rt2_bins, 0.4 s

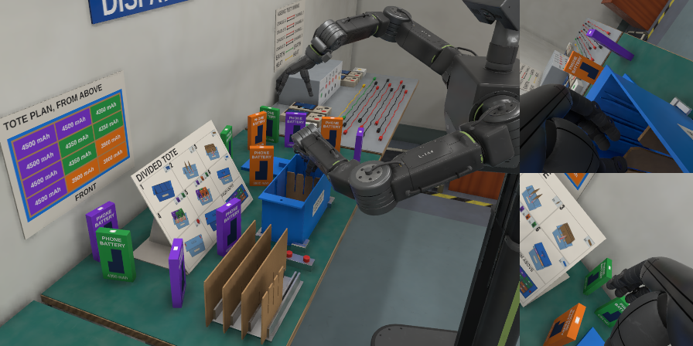R 561 -201 364, 0 0 -100, 100 0 0, 81, tips 13 -10 103, 18 89 104, 3 90 105, -11 90 102, -24 88 86. L 494 -82 159, 19 -22 -96, 32 94 -15, 14, tips 13 -26 104, 20 -53 105, 5 -53 105, -8 -34 55, -18 -33 48. Base. Camera 462 1233 839, 12 -87 -47, -99 -15 2

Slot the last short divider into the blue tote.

0 128 128 128 128 128 128 0 128 128 128 128 128 128 128 128 128 128 128 128 128 128 128 128 129 134 127 128 129 186 128 131 128 128 124 128 128 124 128 128 128 128 128 128 129 128 128 128
